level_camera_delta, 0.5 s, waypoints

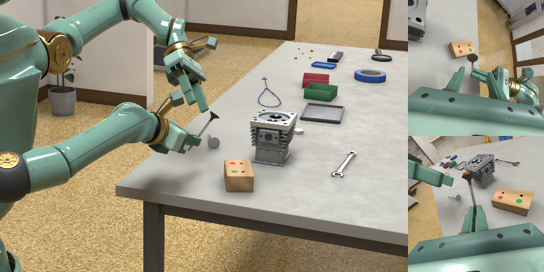R -10 523 1462, 62 40 67, 67 18 -72, 5. L -3 451 1515, 33 65 -68, -48 -51 -72, 50. Camera 1437, 1 33 94, 100 -3 0

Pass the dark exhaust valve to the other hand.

R502495501510503494501 L502501494496499499500
